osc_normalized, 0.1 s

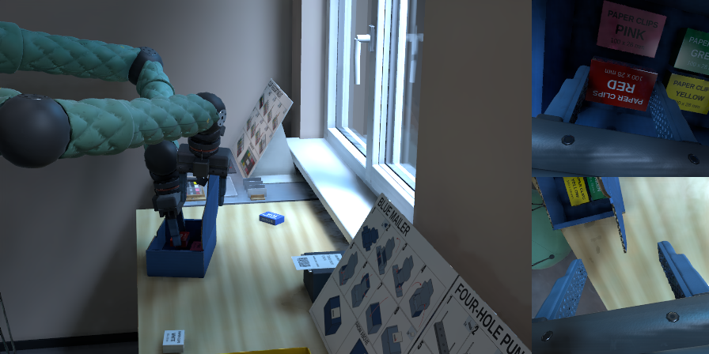R 722 -125 216, -6 22 -97, 99 -9 -9, 73. L 649 75 46, 17 -2 -98, -10 -100 0, 59. Base. Camera 835 -1845 798, 2 95 -30, 100 -2 0

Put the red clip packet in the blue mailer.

[0.000, 0.000, 0.000, 0.000, 0.000, 0.000, -0.33, 0.001, 0.002, -0.044, 0.004, 0.003, -0.001, 0.10, 0.000, 0.000, 0.000]
